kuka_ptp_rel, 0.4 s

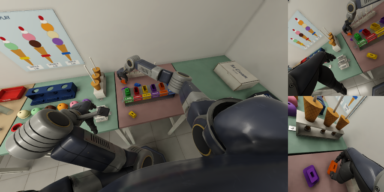R joints 16 68 -73 46 72 -50 -15, 678 -67 853, 0 0 -100, 77 64 0, 18, tips 15 22 124, 16 68 125, 7 44 71, -10 40 63, -21 40 57. L joints -78 50 49 142 -60 -115 -28, 328 118 1024, 0 0 -100, -100 0 0, 96, tips 15 12 123, 21 -106 124, 4 -106 125, -13 -107 122, -28 -104 102. Torso joints 570. Base. Camera 102 -27 1421, 54 -21 -82, -36 -93 0

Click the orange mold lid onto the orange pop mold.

R: PTP_REL {A1 15.84, A2 1.18, A3 -4.56, A4 24.03, A5 -9.42, A6 -6.73, A7 22.73}
R: GRIP(3.9)
R: SET_thumb({thumb_x 0.1, thumb_y 1.5, thumb_z -0.4})
R: SET_index({index_x -0.7, index_y -1.5, index_z -0.5})
R: SET_middle({middle_x 0.1, middle_y 0.1, middle_z -3.9})
R: SET_ring({ring_x 0.1, ring_y -0.1, ring_z -3.0})
R: SET_little({little_x -0.3, little_y 0.1, little_z -2.5})
L: PTP_REL {A1 -0.10, A2 -0.20, A3 0.23, A4 0.04, A5 0.25, A6 0.09, A7 0.14}
